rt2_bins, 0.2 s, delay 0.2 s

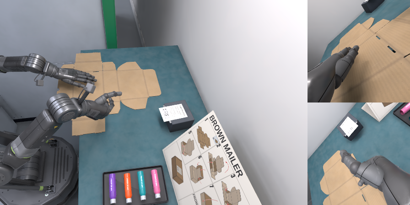R 526 -83 1025, 23 89 -40, 66 -44 -60, 0, tips 90 66 80, 21 66 125, 4 47 121, -13 59 122, -26 59 109. L 378 135 859, 20 0 -98, -98 2 -20, 29, tips 55 -104 74, 27 -143 97, 4 -153 102, -17 -145 97, -39 -121 88. Base. Camera 550 -612 1671, 20 58 -79, 97 -21 9

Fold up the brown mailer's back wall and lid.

0 152 129 126 132 136 126 254 128 128 128 128 128 128 128 128 128 128 128 128 128 128 128 132 126 115 128 108 128 177 128 128 128 128 128 128 128 128 128 128 128 128 128 128 128 128 128 128
